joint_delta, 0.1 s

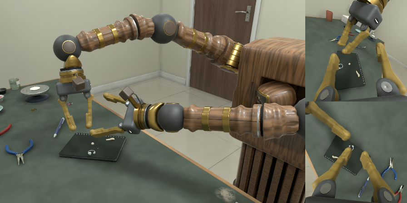R joints 120 15 2 40 8 -77 -76, 632 -322 110, 8 29 -96, 89 -46 -6, 26. L joints 92 -10 76 58 166 -3 -29, 579 -290 133, 43 -89 -17, -66 -43 61, 100. Torso joints 202. Camera 870 268 445, -59 -70 -40, -76 65 0

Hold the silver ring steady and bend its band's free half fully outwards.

R494499499493502498499500 L495500503499495500499500 T478
